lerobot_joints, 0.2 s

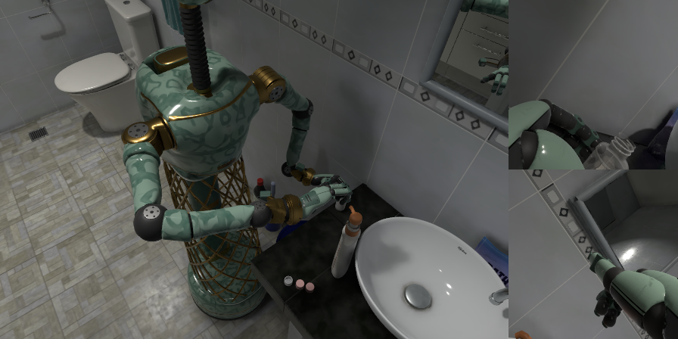R joints 90 26 80 96 -3 2 -92, 441 109 316, 30 63 -72, 21 70 69, 0, tips 54 80 67, 19 56 82, 4 58 87. L joints -8 48 115 85 -72 84 48, 314 309 61, 98 -18 -11, -18 -98 2, 24, tips 13 -20 104, 18 -56 105, 3 -57 105. Torso joints 728. Camera 723 -313 993, -55 37 -75, 59 80 -3
{"right_j1.pos": 90.4, "right_j2.pos": 25.5, "right_j3.pos": 80.5, "right_j4.pos": 96.2, "right_j5.pos": -3.4, "right_j6.pos": 2.1, "right_j7.pos": -91.6, "right_grip.pos": 0, "right_thumb_x.pos": 54.0, "right_thumb_y.pos": 80.3, "right_thumb_z.pos": 67.0, "right_index_x.pos": 18.6, "right_index_y.pos": 55.9, "right_index_z.pos": 82.2, "right_middle_x.pos": 3.9, "right_middle_y.pos": 57.6, "right_middle_z.pos": 86.7, "left_j1.pos": -7.6, "left_j2.pos": 47.8, "left_j3.pos": 114.5, "left_j4.pos": 85.5, "left_j5.pos": -72.0, "left_j6.pos": 84.2, "left_j7.pos": 47.6, "left_grip.pos": 30, "left_thumb_x.pos": 12.8, "left_thumb_y.pos": -20.2, "left_thumb_z.pos": 104.4, "left_index_x.pos": 17.7, "left_index_y.pos": -56.4, "left_index_z.pos": 105.3, "left_middle_x.pos": 3.3, "left_middle_y.pos": -57.2, "left_middle_z.pos": 105.3, "t1.pos": 728.2}

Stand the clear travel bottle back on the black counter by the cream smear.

{"right_j1.pos": 90.4, "right_j2.pos": 26.1, "right_j3.pos": 80.4, "right_j4.pos": 97.0, "right_j5.pos": -3.5, "right_j6.pos": 2.1, "right_j7.pos": -91.6, "right_grip.pos": 0, "right_thumb_x.pos": 53.5, "right_thumb_y.pos": 80.4, "right_thumb_z.pos": 66.9, "right_index_x.pos": 19.6, "right_index_y.pos": 67.4, "right_index_z.pos": 87.6, "right_middle_x.pos": 3.9, "right_middle_y.pos": 70.2, "right_middle_z.pos": 92.6, "left_j1.pos": -7.2, "left_j2.pos": 46.8, "left_j3.pos": 114.2, "left_j4.pos": 83.2, "left_j5.pos": -72.0, "left_j6.pos": 83.9, "left_j7.pos": 48.5, "left_grip.pos": 11, "left_thumb_x.pos": 14.2, "left_thumb_y.pos": -34.2, "left_thumb_z.pos": 100.7, "left_index_x.pos": 17.4, "left_index_y.pos": -47.6, "left_index_z.pos": 103.0, "left_middle_x.pos": 3.7, "left_middle_y.pos": -52.2, "left_middle_z.pos": 103.4, "t1.pos": 728.2}
